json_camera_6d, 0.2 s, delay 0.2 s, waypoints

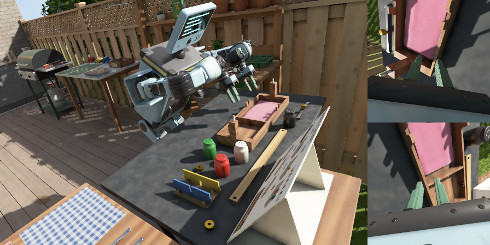R 271 -120 1200, 50 86 13, 57 -21 -79, 25. L 399 -201 1327, 52 85 11, -60 27 75, 30. Base. Camera 1425, -17 -87 -47
{"right": {"position": [0.271, -0.120, 1.200], "rotation": [0.652, -0.472, 0.593, 0.571, -0.209, -0.794], "gripper": 0.025}, "left": {"position": [0.399, -0.201, 1.327], "rotation": [-0.607, 0.462, -0.646, -0.599, 0.268, 0.755], "gripper": 0.030}, "base": [0.000, 0.000, 0.000]}

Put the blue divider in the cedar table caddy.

{"right": {"position": [0.212, -0.111, 1.153], "rotation": [0.769, -0.457, 0.448, 0.506, 0.005, -0.862], "gripper": 0.024}, "left": {"position": [0.389, -0.225, 1.327], "rotation": [-0.561, 0.455, -0.692, -0.694, 0.197, 0.693], "gripper": 0.036}, "base": [0.000, 0.000, 0.000]}
